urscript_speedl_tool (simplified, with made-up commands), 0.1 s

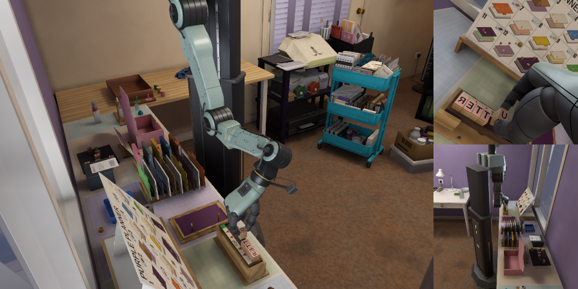R 50 760 728, -2 100 0, -90 -2 -44, 8, tips 20 37 148, 22 75 150, 8 54 76, -14 51 67. Base. Camera 888, -2 52 85, 100 4 0

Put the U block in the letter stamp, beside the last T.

speedl(in_tool([0.006, 0.008, 0.023, 0.27, -0.04, 0.09]), a=5)
rq_move(255)
set_thumb([0.000, 0.000, 0.000])
set_index([0.000, 0.000, 0.000])
set_middle([0.000, 0.000, 0.000])
set_ring([0.000, 0.000, 0.000])
set_base([0.000, 0.000, 0.00])
